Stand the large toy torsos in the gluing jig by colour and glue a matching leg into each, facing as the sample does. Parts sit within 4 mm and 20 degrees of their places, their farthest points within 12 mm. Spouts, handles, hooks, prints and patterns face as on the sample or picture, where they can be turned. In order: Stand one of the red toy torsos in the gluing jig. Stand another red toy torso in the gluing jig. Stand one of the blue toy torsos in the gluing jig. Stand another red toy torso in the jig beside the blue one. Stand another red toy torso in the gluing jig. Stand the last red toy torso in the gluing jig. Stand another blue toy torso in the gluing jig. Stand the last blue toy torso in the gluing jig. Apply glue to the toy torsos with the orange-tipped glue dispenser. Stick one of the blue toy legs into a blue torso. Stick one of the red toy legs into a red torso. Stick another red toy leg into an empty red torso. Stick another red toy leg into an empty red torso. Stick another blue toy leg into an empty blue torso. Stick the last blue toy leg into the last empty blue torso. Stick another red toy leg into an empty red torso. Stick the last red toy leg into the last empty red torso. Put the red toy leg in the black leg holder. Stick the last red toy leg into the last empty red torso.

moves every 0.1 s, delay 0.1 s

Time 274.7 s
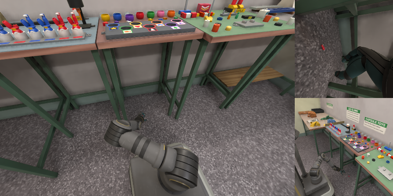C548 R496708380554579528467489594021t513516604i513563606m505536563e472607300 E485548

R512558502e513551514
R510549502e513544510
R508535501
R506524501
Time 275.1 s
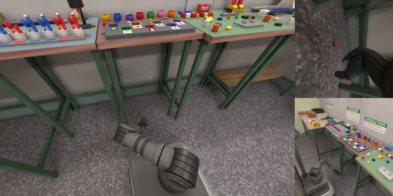C548 R500727381554579528467489594021t513516604i513563606m505536563e476624305 E485548

R503513500
hold
hold
hold
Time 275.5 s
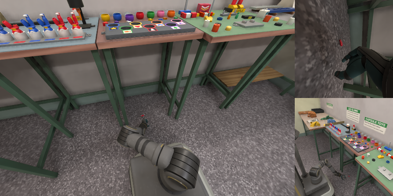C548 R502733381554580528467489594021t513516604i513563606m505536563e478629306 E485548

hold
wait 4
B504501500
R499500500 B516505500
B531509500
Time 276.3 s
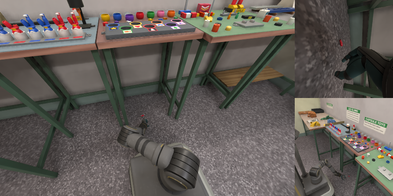C548 R501733381553580528467489594021t513516604i513563606m505536563e478629306 E485548

B543513500
B548515501
B545514501
B536511500
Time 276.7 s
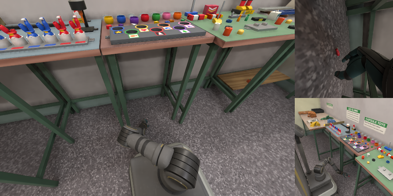C547 R494734385554580528467489594021t513516604i513563606m505536563e470630310 E485548

B522506500
hold
hold
hold
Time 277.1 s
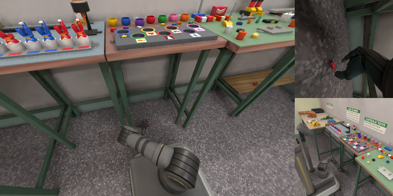C547 R503736384553580528466490594021t513516604i513563606m505536563e480631309 E485548

hold
hold
R501506505497499499500t500502500i500497500
R502512510495498498500t500508499i500492499m500500499
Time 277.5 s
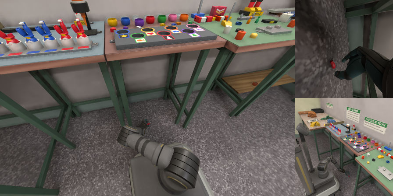C548 R500733380553580528466490593021t513516604i513563606m505536563e477629305 E485548

R504517511495498498500t500504499i500496499
R503517507t500499500i499500500m500501500
R503515504t500497500m500500501
R502512501t500498501
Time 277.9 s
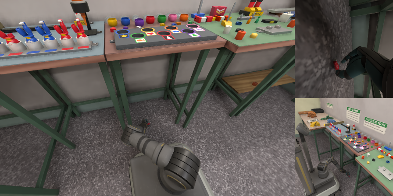C548 R501738383555580526464494593016t513520604i513559605m505537562e480632308 E485548

R502508501i500501500
R501505500
hold
hold
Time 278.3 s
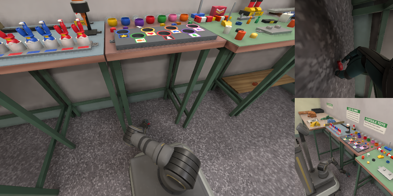C548 R502741383555580526464495593018t513518605i513561605m505536563e482635309 E485548

hold
R500501500t500502500i500498500
Rt501509498i501492498m500500499
Rt502518495i502483495m500500497
R500501500t503526491i503477491
Rt502519493i502484494m500500497
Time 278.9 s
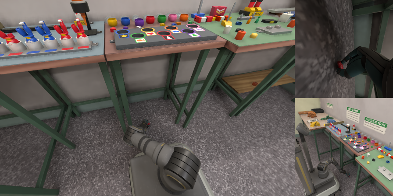C548 R501741383554580526464495593003t513528603i514551603m505536561e482635309 E485548

Rt500492502i499508503m500500502
Rt500490503i499510504m500500502
Rt500488503i499510503
Ri500504501m500501501
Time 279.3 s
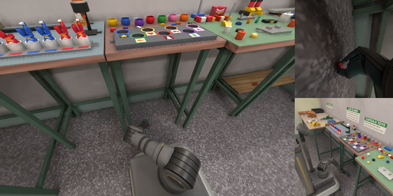C548 R501741383554580526464495593010t512524604i513558606m505536561e482636309 E485548

Rt501492501i500499499
Rt501506500i500490499m500500501
Rt501508499i500492499
Ri500493500
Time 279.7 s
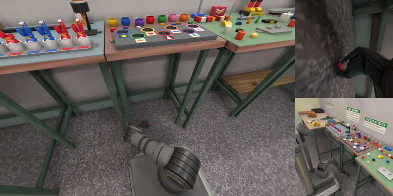C548 R501741383555580526464495593010t511523605i513553606m505536562e482635309 E485548

Rt502507500i501494500
Rt502505500i501495500
Rt502502499i501497499
Rt502506498i501494498m500500498
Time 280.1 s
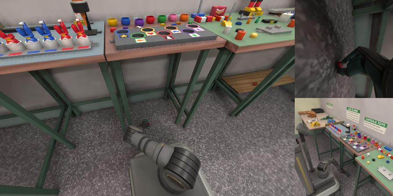C548 R501741383555580526464495593005t511526605i513550606m505536563e482635309 E485548

Rt502507498m500500497
R500499500i501493498
R500496500t502505499i501495499m500500497
R500492500m500500497
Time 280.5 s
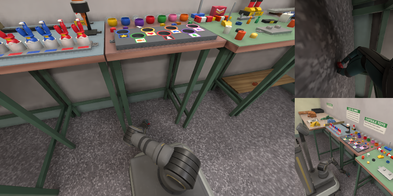C548 R502741383555580526464495593004t511527605i514550606m505536560e482635309 E485548

R500486499
R501483496i500495498
R502482491
R503484491
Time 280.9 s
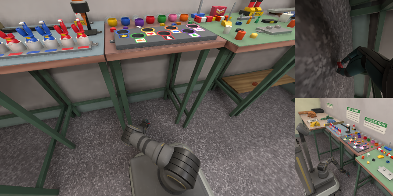C548 R502737383554580526464495593004t512526605i514550606m505537557e480632308 E485548

R502490493
hold
hold
hold
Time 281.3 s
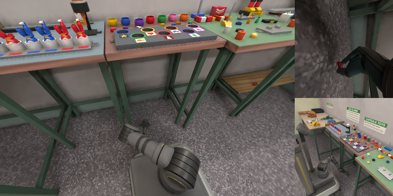C548 R502734380554580526464495593004t512526605i513550605m505537557e478628307 E485548

hold
B496501500
B483502500
B467504500
B456506500
